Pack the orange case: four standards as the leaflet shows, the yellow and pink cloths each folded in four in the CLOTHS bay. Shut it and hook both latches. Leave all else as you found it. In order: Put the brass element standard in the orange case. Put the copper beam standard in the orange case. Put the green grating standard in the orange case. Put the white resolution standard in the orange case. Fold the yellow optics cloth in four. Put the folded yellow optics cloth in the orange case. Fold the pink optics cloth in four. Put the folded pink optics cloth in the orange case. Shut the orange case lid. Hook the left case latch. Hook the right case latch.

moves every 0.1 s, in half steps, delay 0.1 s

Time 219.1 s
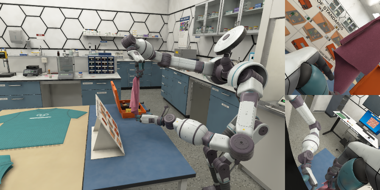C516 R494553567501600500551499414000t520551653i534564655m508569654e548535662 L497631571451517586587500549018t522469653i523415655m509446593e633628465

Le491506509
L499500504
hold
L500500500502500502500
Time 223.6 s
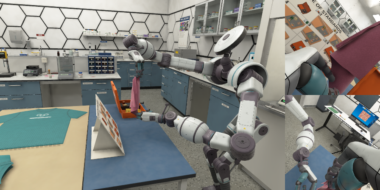C516 R494553567501600500537500407000t520551653i534564655m508569654e549536668 L499626569450517585586500550012t522464653i523417655m509446592e634625462

R499498506498538500500 L512502486500498500500
R499500506500538500500 L510502486500498500500
R499500506500538500500 L510500486500498500500
R499500506498538500500e512488543 L510500488500496500500
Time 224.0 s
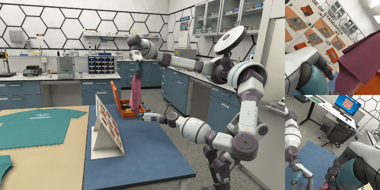C516 R493553569501600500511500401000t520551653i534564655m508569654e551535677 L501626566449517584586500552019t521470653i523414655m509446593e637625460

R499500506498538502500 L510502488e513500494
R499498506500538502500 L511502490e513498494
R501496506500538500500 L510498488500498502500e515496494
R499504506498538500500 L512504488500498500500e515502494
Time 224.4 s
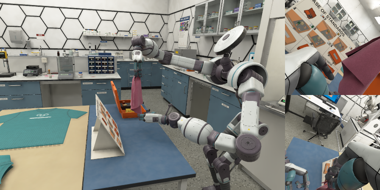C516 R493552570500600500481500402000t519551653i534564655m508569654e554530686 L503626564448517583585500553019t521470653i523414655m509446593e640625459

R497500507498538500500 L510502486e515500494
R499500506500538500500 L510502488500498500500e516502496
R499498506500538500500 L510500488500496500500e518508499
R501500504500536502500 L510500488e520512501
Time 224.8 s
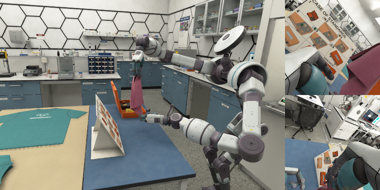C516 R493553571501600500458500409000t519551653i534564655m508569654e556527690 L505627561446517583584500554019t521470653i523414655m509446593e643625458

R499500504500536502500 L510500488502498500500e521514503
R499498504500538502500 L510502488e520512501
R499500506500538500500 L510502486500498500500e518506499
R499498506500538500500 L510500486500496500500e516502496
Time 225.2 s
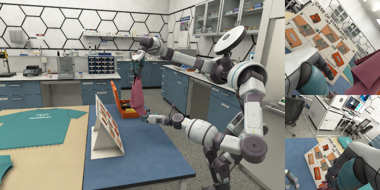C516 R492553572500600500436500423000t519551653i534564655m508569654e558522693 L508627559445517582583500556019t521470653i523414655m509446593e647627458

R499500506500538500500 L510500488
R501500504500538500500 L513504490500498500500
R499500504500538500500 L510500488
R499500504500538502500 L510500486500498500500
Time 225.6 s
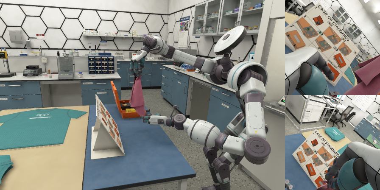C516 R492553573500600499416500446000t519551653i534564655m508569654e560516692 L510627556443517581582500557019t521470653i523414655m509446593e651627457

R499500506500538502500e504472485 L510502486500498500500
R499500506500538500500 L510502488500496500500
R501498504500536500500 L510500488
R501500504502536500500 L510502488500498500500
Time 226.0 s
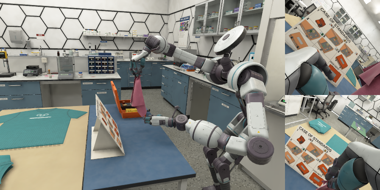C516 R492553575500600499405499468000t519551653i534564655m508569654e560512691 L512627554442517580581500559019t521470653i523414655m509446593e653627456

R499500504502538500500e500476474 L510502486500498500500
R499500504502538500500 L510500488
R499500504500538500500 L510500488500498500500
R499500506500536500500 L510502488500498500500e521510505
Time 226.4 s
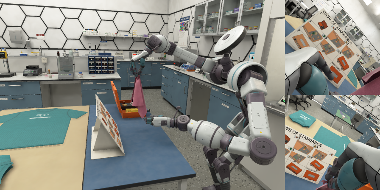C516 R492553575500600499400500494000t519551653i534564655m508569654e560508686 L514627551441517579580500560019t521470653i523414655m509446593e656627455

R499502504502530500500 L509502491500498500500e521516509
R499500504502522500500 L505500493e515514508
R500500502502516500500 L503500495e508508503
R500498500500510500500 L502500498500498500500e504504501
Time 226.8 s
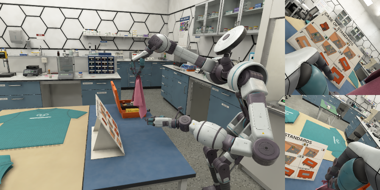C516 R492553577500600499401500515000t519551653i534564655m508569654e560506681 L516628549440517578579500561019t521470653i523414655m509446593e660629456

L502500500e502500502
hold
hold
hold
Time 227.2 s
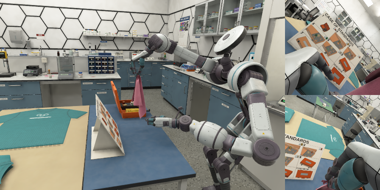C516 R492553577500600499402500520000t519551653i534564655m508569654e560505680 L516627549439517578579500562019t521470653i523414655m509446593e661629456

R500500500
hold
hold
hold
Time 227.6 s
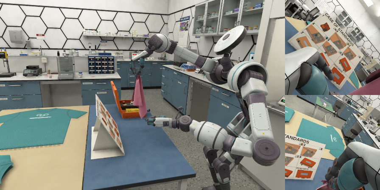C516 R492553577500600499402500519000t519551653i534564655m508569654e560505680 L516628549439517578579500562019t521470653i523414655m509446593e661629456

hold
hold
hold
hold
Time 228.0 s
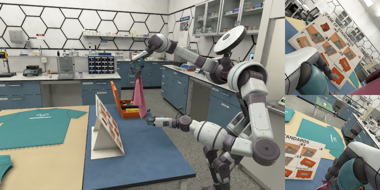C516 R492553577500600499402500519000t519551653i534564655m508569654e560505680 L516628549439517578579500562019t521470653i523414655m509446593e661629456

hold
hold
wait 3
L492508513502500502500t500499500i500501500
L482518527505500503500
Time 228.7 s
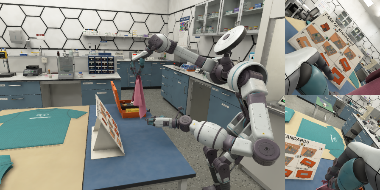C516 R492553577500600499402500519000t519551653i534564655m508569654e560505680 L516628549439517578579500562019t521470653i523414655m509446593e661629456

L471528540507500505500
L468528543507500505500
L466524547505500503500e474548556
L464516547505500503500e465536551
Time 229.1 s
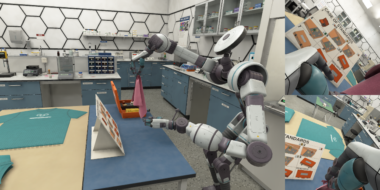C516 R491553577500600500402500519000t519551653i534564655m508569654e560505680 L510633557439512579579500561018t521469653i523415655m509446593e656641469

L465508549
L468500547
L475494534
L483494521
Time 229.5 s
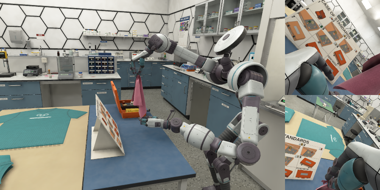C516 R492553577500600500402500519000t519551653i534564655m508569654e560505680 L503634567439510579579500561018t521469653i523415655m509446593e649646477

L493496509
hold
hold
hold
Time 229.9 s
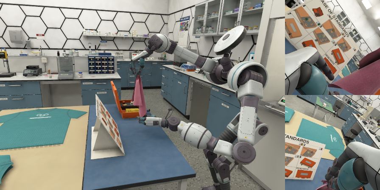C516 R492553577500600499402500519000t519551653i534564655m508569654e560505680 L502633568439510579579500561018t521469653i523415655m509446593e647646478

hold
Lt500498500i500503500
Lt500495500i500506500
hold
Lt500496500i501506500
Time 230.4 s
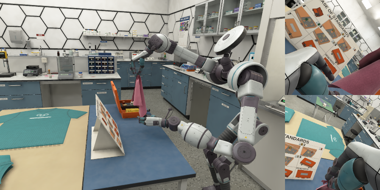C516 R492553577500600499402500519000t519551653i534564655m508569654e560505680 L502633568439510579579500561015t521467653i523418655m509446593e647646478

Lt500496500i501506500
Lt500496500i501506500
Lt500496500i501506500
Lt500496500i501506500
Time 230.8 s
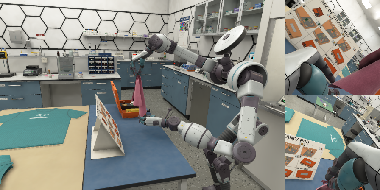C516 R492553577500600499402500519000t519551653i534564655m508569654e560505680 L502633568439510579579500561005t522461653i524426655m509446593e647646478

Lt500496500i501506500
Lt499496500i500506500
Lt499495500i500505500
Lt500495500
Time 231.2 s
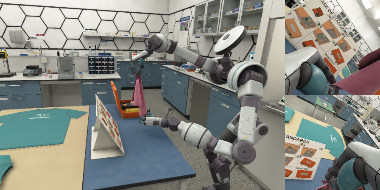C516 R492553577500600499402500519000t519551653i534564655m508569654e560505680 L502633568439510579579500561000t522457653i525432656m509446593e647646478

L500496500t500495500
L503486495t500494500i501505499
L508476489t500494499
L512468484t500495499i500504499e498478470
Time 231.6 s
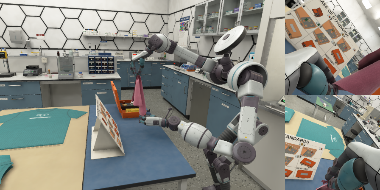C516 R492553577500600499402500519000t519551653i534564655m508569654e560505680 L502632568439510579579500561000t521453654i525432656m509446593e647645477

L512468486t501490497i501509497m500500499e498476470
L507480491t502484495i503516495m500500496
Lt502478492i504523491
Lm500500496
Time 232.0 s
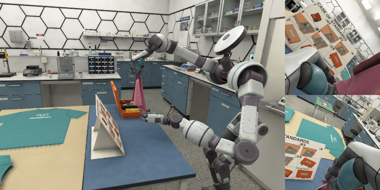C516 R492553576500600499402500519000t519551653i534564655m508569654e560505680 L504626565439510579579500561000t521452654i525433656m509446590e647641472

Lm500500496
R500500500 Lm500500496
Lm500500496
Lm500500496
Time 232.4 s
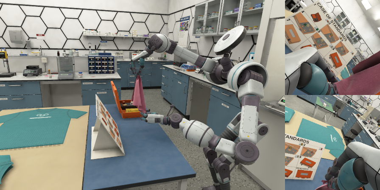C516 R491553577500600499402500519000t519551653i534564655m508569654e560505680 L504627566439510579579500561000t522452654i529434656m509445586e647641472

Lm500500496
Lm500500496
Lm500499497
L500496498498500500500
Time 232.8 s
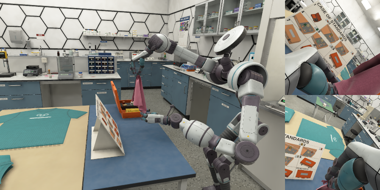C516 R492553577500600499402500519000t519551653i534564655m508569654e560505680 L504627566439510579579500561000t521452654i529434656m509445580e647641472

R502504498500496502500 L498486486494502499500
R503508493500492502500 L498474472487506496500
R505514491500486502500e501504510 L496460458479510495500
R507516489500482502500 L494450446473512494500
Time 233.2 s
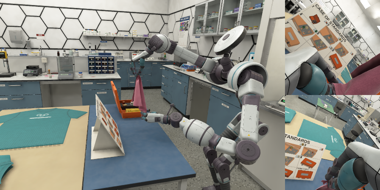C516 R492554576499600500401499516000t519551653i534564655m508569654e560506681 L504623562441515579580502559000t516449652i529438655m509444579e644631463

R508518487498480502500 L493440434469514492500e471352397
R508522485499478504500 L494434426464516491500e483356411
R508522487499476504500 L493432424462516489500e494370428
R508524487498476502500 L494432426462516489500i499517493e498386444
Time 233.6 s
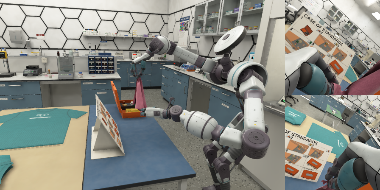C516 R493558573496600499400496501000t519551653i534564655m508569654e560509684 L503612548450536579586510550000t515447652i529438654m509444579e640604445

R508522487496476503500 L494430426464516489500t508484495e500402456
R508522485497476505500 L494432430464516489500e497408464
R508522485497476505500 L494434440464518489500t510483495i502518492e490410473
R508522485499476504500 L493434450462518491500e483418482
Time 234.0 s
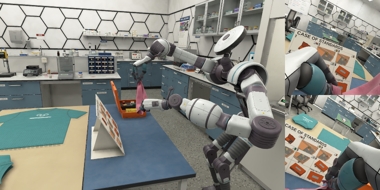C516 R495562570495600497401494486000t519551653i534564655m508569654e559512687 L502601535460556573591514540000t512447652i526439654m509444579e640590439

R508522487498476502500 L493438463462516491500e477432491
R508524487498476502500 L494442473462516491500
R506522487496478503500 L493444479464516489500
R508524487499478504500 L494444483464516489500i498513494
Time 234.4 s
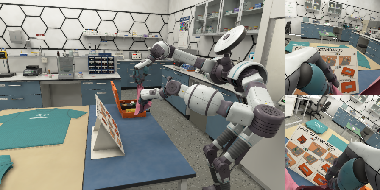C516 R497566567493600495405492469000t519552653i534564655m508569654e559516689 L502589526472575560596516525000t513444651i531442653m509444579e636576437

R508522485499476504500 L494446487464516491500
R508522485498476502500 L494446489462516491500
R508522485496476503500 L493446491462516491500
R508522485497476505500e500520514 L493446491462514491500
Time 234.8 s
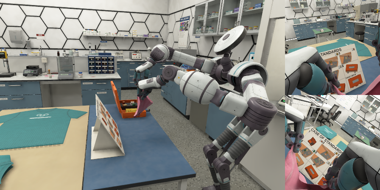C516 R498571564492599493413489453000t519552653i534563655m508569654e558522692 L501578522485591539599512508000t514442651i532443653m509444579e624567440

R508524487499476504500 L493448493462514491500
R506520487498478502500 L495450493464514491500
R506520487498478502500 L495452493466514491500e455452525
R507518489498482502500 L495458493471512492500
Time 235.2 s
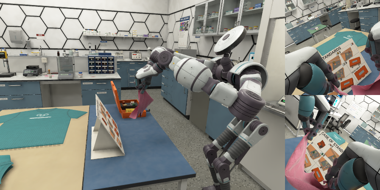C516 R500576561490599490422487439000t519552653i534563655m508569654e557526694 L500567519494599516600506496000t514442650i532443653m509444579e613558445

R505514491498486502500 L495466495477510493500
R503510493498488502500 L497476496483506496500
R501506496 L498488498490504497500
hold
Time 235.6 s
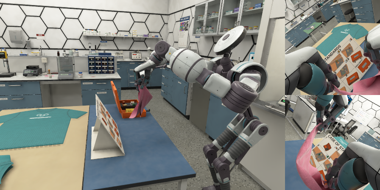C516 R501579559490599489428485432000t519552653i534563655m508569654e557529694 L500562517499600502599501489000t514442650i532443653m509444579e609553448

hold
hold
hold
hold
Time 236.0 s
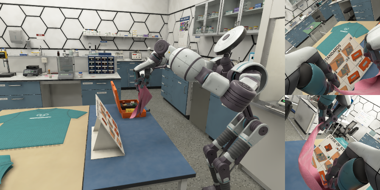C516 R501579559490599488429485431000t519552653i534563655m508569654e557529694 L499561517500600500599500489000t514442650i532443653m509444579e608553449

hold
L498502502
hold
hold
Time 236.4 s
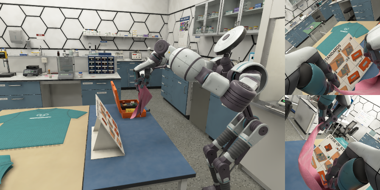C516 R501579559490599488429485431000t519552653i534563655m508569654e557529694 L499561517500600500599500489000t514442650i532443653m509444579e608553449

hold
hold
Rt504516494i498492497
Rt503503500i500507502m499491494
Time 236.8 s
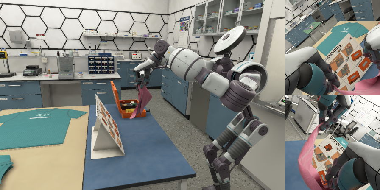C516 R501579559490599488429485431000t519552653i534563655m508569654e557529694 L499561517500600500599500489000t514442650i532443653m509444579e608553449

Rt502475504i499532504m499481473
Rt503458504i493554501m499481452
Rt498445499i491550497m501494451
Rt501464497i492530495m501502471
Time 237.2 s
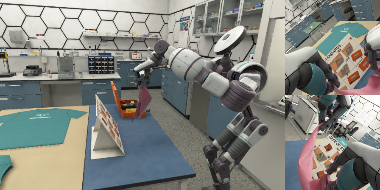C516 R501579559490599488429485431036t522521657i531606659m507549614e557529694 L499561517500600500599500489000t514442650i532443653m509444579e608553449

Rt500474495i493515495
Rm500502495
Rm500502497
Ri499506498
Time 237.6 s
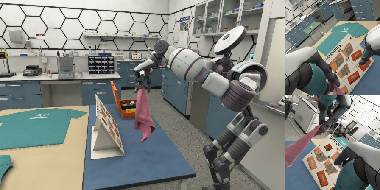C516 R501579559490599488429485431079t521489653i523624655m508553595e557529694 L499561517500600500599500489000t514441650i532443653m509444579e608553449

R502500500498502498500t500506501i499497500
R506502501495504497500t500510501i499492500
R511506505491506495500t500512501i500489501
R515508506485510494500t500511500i500490500
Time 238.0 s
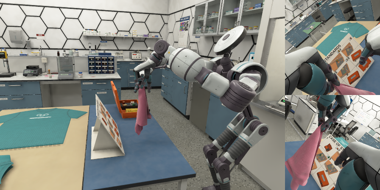C516 R501579559491599487428484433074t521493653i521621655m508555593e557530695 L499561517500600500599500489000t514441650i532443653m509444579e608553449

R520512509479514491500t500510500i500490500e509520533
R524514511474518490500t500510500i500490500e514532538
R528518510470518488500t500511500i500490500e514544544
R528522510470520486500t500511500i500490500e514550542
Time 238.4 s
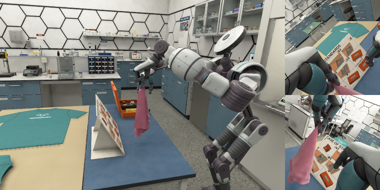C516 R505581560495597475421480442054t522506653i521608655m508555593e559534701 L499561517500600500599500489000t514441650i532443653m509444579e608553449

R525518509470520486500t500510500i500489500
R527526508470520486500t500510500i501489500
R523528509470520488500t500509500i501489500
R521530509468520488500t500509500i500495500
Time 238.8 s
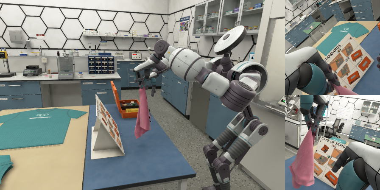C516 R512585561499588453411478461032t521521653i522593655m508555593e562548711 L499561517500600500599500489000t514442650i532443653m509444579e608553449

R519534507468520486500t500508500i500495500
R517540508470520486500t500501499i500496499e520580525
R513542506470520486500t500499500i500499500e519576518
R511546505470520486500t500501500i500499500
